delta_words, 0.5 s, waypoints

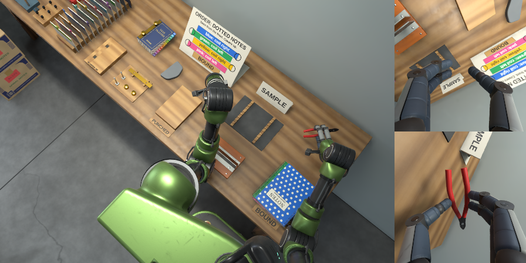R 479 1240 448, 0 56 83, -15 -82 55, 29, tips 0 -24 144, 12 23 145, -12 22 146. L 65 1108 564, 10 96 25, -24 -23 94, 29, tips 0 24 145, 12 -23 146, -12 -23 147. Base. Camera 1336, -1 94 35, 100 1 0

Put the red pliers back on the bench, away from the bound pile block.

R right 5 up 5 away 15 tipaway 3 cw 33 tipleft 20 close 15t500519493i500484494m500481493 L right 0 open 1t500500500i500500500m500500500 B500500500
